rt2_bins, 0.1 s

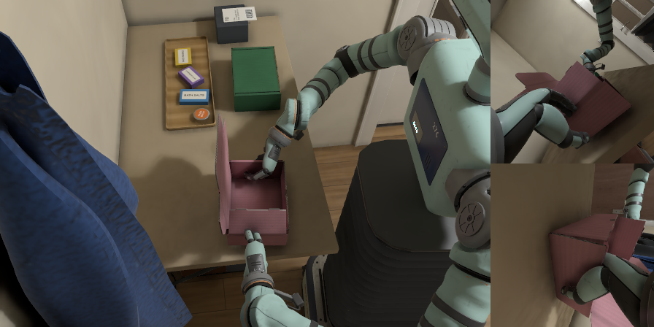R 446 -109 888, 73 -7 -68, 3 100 -8, 4, tips 12 30 104, 17 47 104, 4 47 104. L 441 143 938, 10 -58 -81, -13 80 -58, 40, tips 13 -13 105, 18 -65 105, 3 -65 105. Base. Camera 457 596 1881, 0 -59 -80, -100 1 -1

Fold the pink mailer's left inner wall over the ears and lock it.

0 128 128 128 128 128 128 255 128 128 128 128 128 128 128 128 128 129 122 130 131 121 123 127 128 128 128 128 127 129 128 128 128 128 128 128
